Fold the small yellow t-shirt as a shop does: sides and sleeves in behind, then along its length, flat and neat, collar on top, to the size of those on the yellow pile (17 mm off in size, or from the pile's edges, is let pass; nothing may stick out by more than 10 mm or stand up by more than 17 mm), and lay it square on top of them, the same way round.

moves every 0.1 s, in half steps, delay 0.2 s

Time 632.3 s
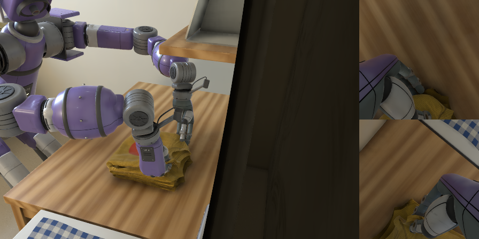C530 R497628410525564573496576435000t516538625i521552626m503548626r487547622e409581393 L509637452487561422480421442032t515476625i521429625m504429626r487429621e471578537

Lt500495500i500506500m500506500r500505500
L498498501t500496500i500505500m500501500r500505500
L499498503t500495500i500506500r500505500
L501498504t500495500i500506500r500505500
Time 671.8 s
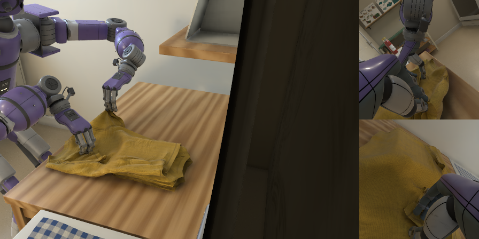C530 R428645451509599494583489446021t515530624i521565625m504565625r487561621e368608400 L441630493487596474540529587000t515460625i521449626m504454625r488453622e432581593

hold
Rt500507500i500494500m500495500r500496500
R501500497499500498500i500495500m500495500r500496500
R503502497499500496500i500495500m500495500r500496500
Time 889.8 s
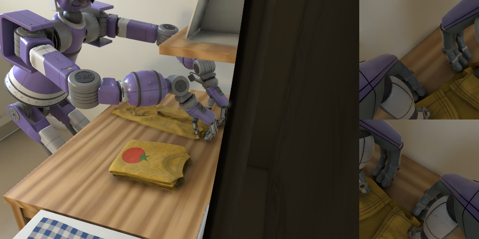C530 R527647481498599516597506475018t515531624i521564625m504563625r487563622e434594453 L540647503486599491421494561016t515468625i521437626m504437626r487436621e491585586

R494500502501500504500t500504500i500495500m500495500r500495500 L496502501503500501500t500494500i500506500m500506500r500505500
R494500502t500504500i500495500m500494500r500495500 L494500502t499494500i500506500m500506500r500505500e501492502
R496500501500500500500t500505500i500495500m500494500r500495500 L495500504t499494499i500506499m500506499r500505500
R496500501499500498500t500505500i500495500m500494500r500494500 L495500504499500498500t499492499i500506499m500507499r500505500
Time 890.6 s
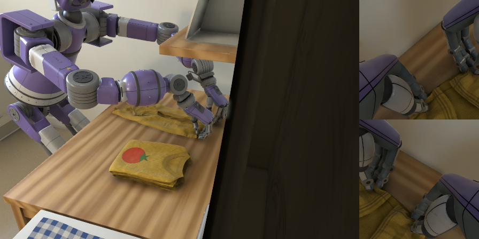C530 R525646481498599517597506475000t515539625i521554626m504551626r487551622e432594451 L539646504486599491421494561000t515461626i521447626m504448627r487448622e491584589

R500500500501500497500t502517493i499489496m501495497 L500500500t502472489i498513494m501508495
Rt503531486i497481492m501492495 Lt504459480i498519490m501511493
Rt505540477i496475487m501490493 Lt505457478i498521489m501511494
Rt505537479i496475488
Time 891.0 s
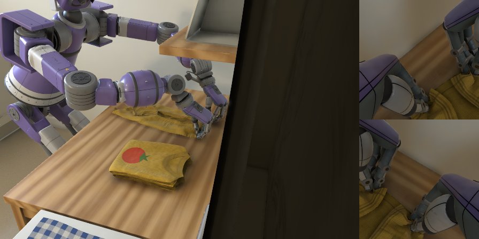C530 R525646482501599516597503475000t515541625i522552626m504546625r487547622e431594450 L539646505488599489421497561000t514460625i520450625m504451625r487453622e491584590

Li499522489
Rt505529482
Li497524488
hold
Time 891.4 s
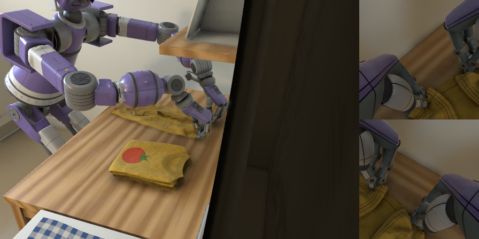C530 R525646481501599517597503475000t514550622i522548625m505547624r487547622e431594450 L539646505488599489421497561000t517455625i522446627m507453625r487453622e491584590

hold
R498496501 L500498500499500498500
R498494501 L498494501
R496488501499500498500 L497488503
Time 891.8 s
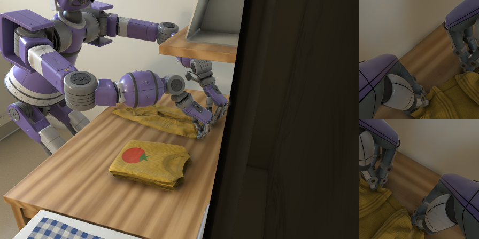C530 R525646482501599517597503475000t514550622i522548625m505547624r487547622e431594450 L539646504488599489421497561000t519454624i522445627m507455624r487453622e491584590

R495484504 L495484504
R495482504499500498500 L495482504499500498500
R495480504 L492480502
R493478504499500498500 L492478502497500499500
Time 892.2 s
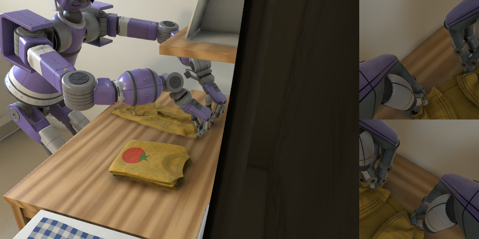C530 R524643482502599516597502475000t514550622i522548625m505547624r487547622e430593449 L538643505489599489421498561000t519453624i522445627m506458622r487453622e491582592

R493478504 L492478502
R494482502499500498500 L495482504
R496484501e498486492 L496484501499500498500
R497488503 L496488501
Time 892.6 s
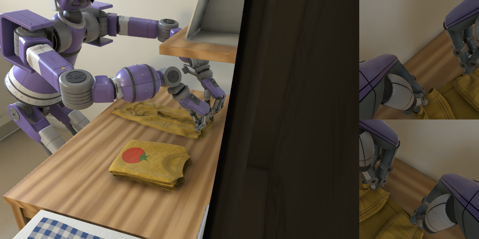C530 R523639483504599516597500475000t514550622i522548625m505547624r487547622e429592447 L536639506490599488421499561000t519453624i522444627m506458622r487453622e491580595

R497492503t501493502i499502500m499503501r500504500 L496492501
hold
Rt502507497i499495497m500499499
Rt503517491i499487494m500496498 L500500500
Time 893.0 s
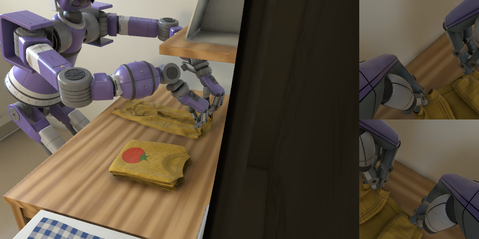C530 R522637483504599516597500475000t514549622i522551626m504548624r487549622e429590447 L536637506491599487421500561000t519452624i522444627m506458622r487453622e491579596

Rt502514492i499488495m500497498 Le500492500
R500500500t501505497i499494499m499499500
Rt499495500i498502501m500502501
Rt499495501
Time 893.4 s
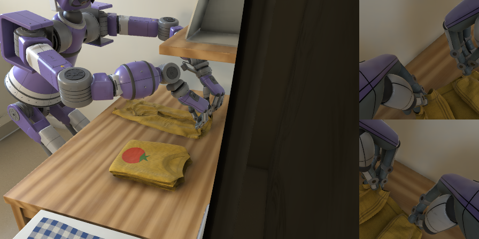C530 R522637483504599516597500475000t514551621i524548625m503548624r487551622e429590447 L535637506491599488421500561000t519452624i522444627m506458622r487453622e491578595

hold
Rt499496501i500501501m499503502
R502500499t498490502i501505502m499508503r500505500
R504500499t498479502i501515503m498513502r500515501
R506502500t498472502i501518502m498523503r500518500
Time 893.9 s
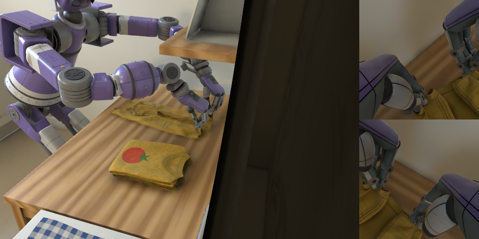C530 R522637483504599516597500475000t514548621i524551626m503549625r487551622e429590447 L535637506491599488421500561000t519452624i522444627m506458622r487453622e491578595

R508502499t500479501i501518501m500514500r501513499
R508502499501500502500i500509499m500511500r500506499
R511502501t501497501i499509499m500505499r500505500
R511504501501500502500i498508498m501503499
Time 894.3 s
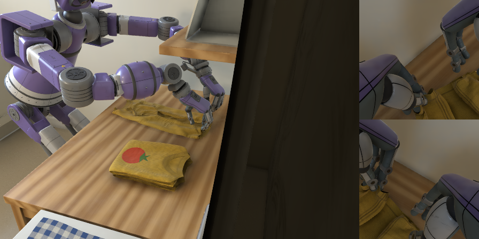C530 R524637483503599516597501475033t513521623i524568629m502569627r488568621e430590448 L535637506491599488421500561000t519452624i522444627m506458622r487453622e491578595

R510504499t501501500i498504498m502501499
R510504499501500502500t501501500
R508504499
R506504500
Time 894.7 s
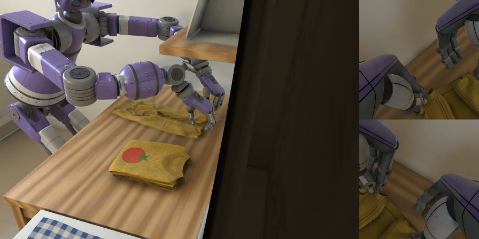C530 R526638483502599516597502475036t513521623i522572626m503572626r487572622e432590450 L535637506491599488421500561000t519452624i522444627m506458622r487453622e491578595

R504504501t501501501i499499499
R502504499 Lt502467480
R500506500
R500508500
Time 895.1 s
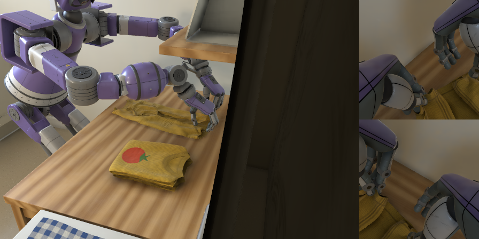C530 R527639483502599516597503475035t514522624i521571625m504572625r487572622e433590451 L535637506491599488421500561000t518452624i522444627m506458622r487453622e491578595

R500512500
R500514500
R500516500
R500518500
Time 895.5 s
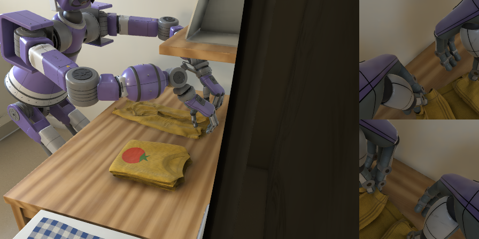C530 R527641483502599516597503475034t514522624i521571625m504572625r487572622e433592451 L535637506491599488421500561000t519452624i522444627m506458622r487453622e491578595

R500520500
R500520500
R500516500
R500512500
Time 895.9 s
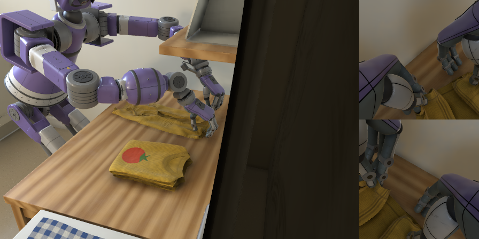C530 R527645483502599516597503475034t514522624i521571625m504572625r487572622e433594452 L536637506491599488421500561000t519451624i522443627m506458622r487453622e491578595

R500508500
hold
hold
Rt501500500
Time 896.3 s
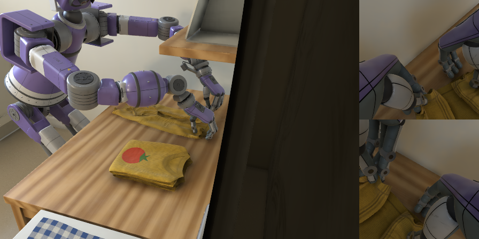C530 R527647483501599516597503475034t515522624i521571625m504572625r487572622e433595452 L535637506491599488421500561000t519451624i522443627m506459622r487453622e491578595

hold
hold
R500502500
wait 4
Lm499503498
hold
hold
hold
Rt500499500
hold
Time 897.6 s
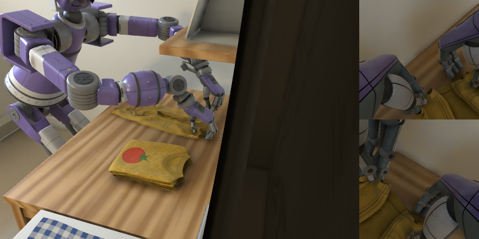C530 R527647483501599516597503475035t515522624i521571625m504572625r487572622e433595452 L535637506491599488421500561000t518451623i522444627m505459621r487453622e491578595

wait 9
R496502501496500501500t500503500i500497500m500496500r500496500
R494502502494500502500t500505500i500496500m500495500r500494500
R495502504495500504500i500496500m500495500
R495502504497500503500t500504500i500496500m500494500r500494500
R494502502t500504500i500496500m500495500r500494500
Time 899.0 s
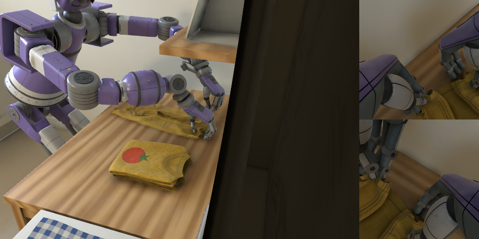C530 R526647483500599513597503475027t515526624i521568625m504567625r487567622e433594452 L535637506491599488421500561000t518451623i522444627m505459621r487453622e491578595

R494502502t500503500i500496500m500494500r500494500
R494502502501500502500t500503500i500496500m500494500r500494500
R494502502t500503500i500496500m500494499r500494500
R494500502t500503500i500496500m500494499r500494500
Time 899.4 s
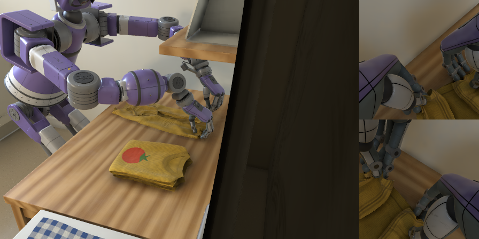C530 R525647484499599513597505475016t515531624i521563625m504561626r487560622e433594452 L535637506491599488421500561000t518451623i522444627m505459620r487453622e491578595

R494500502t500503500i500495500m500494499r500494500
R494500502499500498500t500503500i500495500m500495500r500494500
R494500502499500496500t500503500i500495500m500496500r500494499
R494500500498500494500t500503500i500495500m500495500r500494499
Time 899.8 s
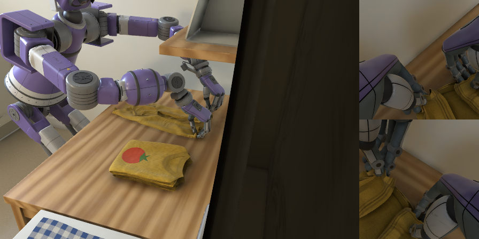C530 R524647484499599513597504475006t515535624i521558625m504554625r487553622e432594451 L535637506491599488421500561000t518451623i522444627m505460620r487453622e491578595

R494500502498500492500t500503500i500495500m500495500
R496500501498500492500t500504500i500494500m500495500
Rt499505500i500493499m501495500
R500502500499500498500t500507500i500492498
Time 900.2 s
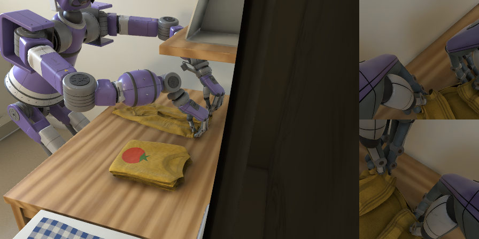C530 R523646484504599511597499475002t515535625i521554626m503551626r487547621e430595449 L535637506491599488421500561000t518451623i522443627m505460620r487453622e491578595

Rt500510497i499492497m501495498
Rt502526490i498484494m501490495
Rt504539481i497476489m501486492
Rt505542478i497474487m501485491
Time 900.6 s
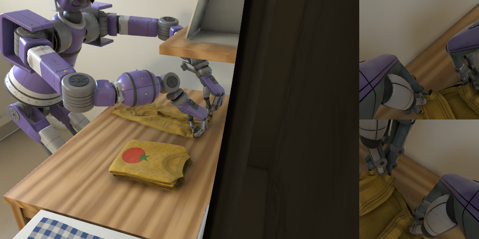C530 R523646484505599511597498475000t515536626i521552626m504550627r487547621e430595449 L535637506491599488421500561000t518451623i522444627m505460620r487453622e491578595

hold
hold
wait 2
R499500498m501487492e501492497
R499494498
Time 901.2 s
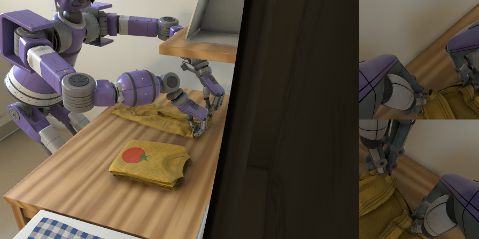C530 R523646484505599511597498475000t515538625i522550626m504548626r487547621e430595449 L535637506491599488421500561000t518451623i522444627m505460620r487453622e491578595

R497490499502500499500
R496486501
R496482501503500501500
R494478502503500501500
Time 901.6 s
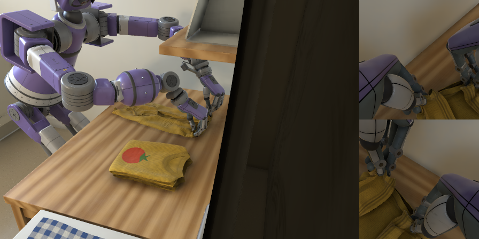C530 R522645484505599512597498475000t515538625i522550626m505549626r487547621e429594448 L536637506491599488421500561000t518451623i522444627m505460620r487453622e491578595

R494478502503500501500
R494480502503500501500
R496480501503500501500
R496482501502500499500 Lt503468481
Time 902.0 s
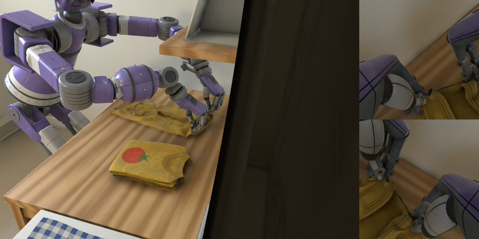C530 R521640485504599514597500475000t515538625i522550626m505549626r487547621e429592447 L536637506491599488421500561000t517451623i522444627m505461620r487453622e491578595

R498488501502500499500
R497494499
hold
R500498500
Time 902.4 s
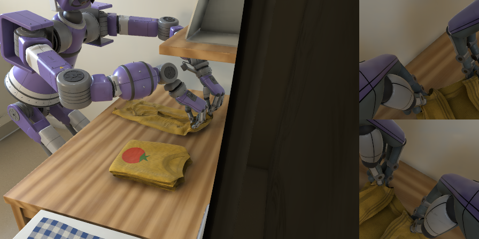C530 R520637485504599515597500475000t515538625i522550626m505549626r487547621e428591446 L536637506491599488421500561000t517451623i522444627m505461620r487453622e491578595

hold
hold
hold
hold
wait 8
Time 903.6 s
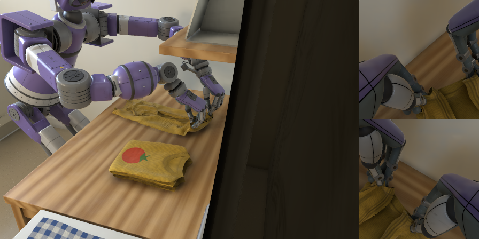C530 R520637485504599515597500475000t515538625i522550626m505549626r487547621e428591446 L536637506491599488421500561000t517450623i522444627m505462619r487453622e491578595

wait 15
R498498501 L499496503
R496494501499500498500 L497492503497500499500
R493488504500500494500 L492486502497500497500
R491484505500500494500 L489480504496500495500
R489482504498500492500 L485476507496500493500
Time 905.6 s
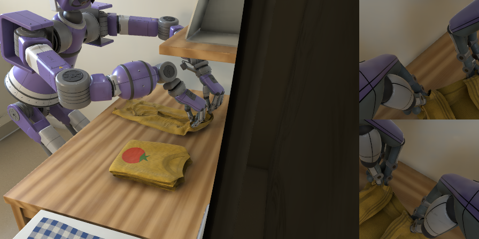C530 R520636485506599515597498475000t515538625i522550626m505549626r487547621e427591445 L535635506492599486421502561000t517450623i522444627m505462619r487453622e491578597

R487480504497500490500 L486474509493500492500
R485478507497500490500 L483472507493500492500
R485478507497500490500 L482472508494500494500
R485480507497500490500e488492489 L484474509494500494500
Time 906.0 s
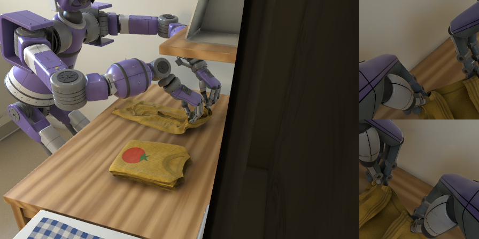C530 R517631486513598513596491475000t515538625i522550626m505549626r487547621e425590443 L532630508498598482421509561000t516450623i522444627m505462619r487453622e490576603

R485482507498500492500e488492489 L484478509494500494500
R487484506499500492500e489496491 L484480509494500494500
R487486506499500490500 L482482508496500493500
R485488507497500490500 L480480509495500491500
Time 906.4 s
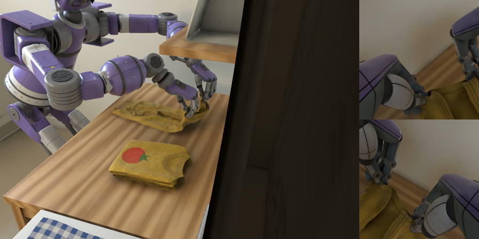C530 R514627488519597511596484475000t515538625i522550626m505549626r487547621e422589440 L528624509503597477422516560000t516450623i523444627m505462619r487453622e489575608

R483488507497500490500 L478482511493500492500
R482486510497500490500 L479482513491500492500
R482486510496500489500 L478482511493500492500
R482488508496500489500 L478484509493500492500e493496523
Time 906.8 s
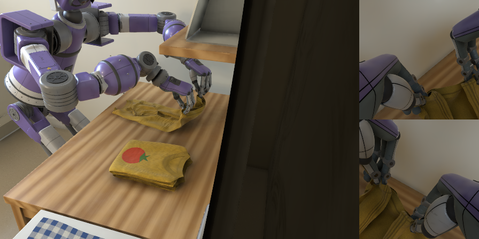C530 R511624489527596509594476476000t515538625i522550626m505549626r487547621e419590439 L524620512509596473423524559000t516450623i523444627m505462619r487453622e488576614

R483488507499500490500 L480486511493500492500
R487490506498500492500 L482486510496500493500
R489492506498500494500 L486490509496500495500
R491496505499500496500 L489492506
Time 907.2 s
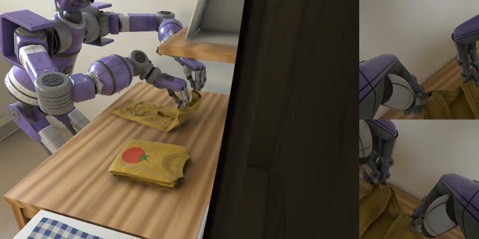C530 R508621491534594507592468476000t515538625i522550626m505549626r487547621e417591437 L520617514515594469425532558000t517450623i523444627m505462619r487453622e486576618

R494498502499500496500 L492496502497500499500
L496498501499500498500
R500500500
L500500500
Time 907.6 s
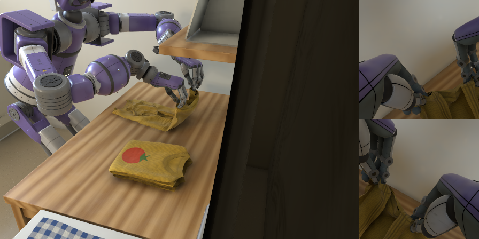C530 R507621491537593507591465476000t515538625i522550626m505549626r487547621e416592437 L518615514517593467425534557000t517450623i523444627m505462619r487453622e486576620

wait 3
B499500500
B492500500
B479501500
B464502500
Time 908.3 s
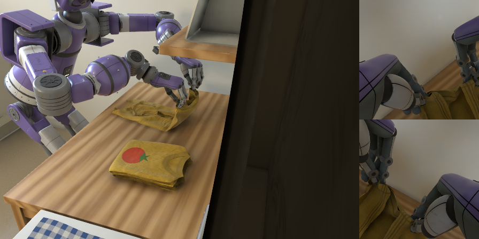C530 R506621491537593507591466476000t515538625i522550626m505549626r487547621e415592437 L518616515517593467425534557000t517450623i523444627m505462619r487453622e484576621

B452503500
B445503500
B446503500
B451503500
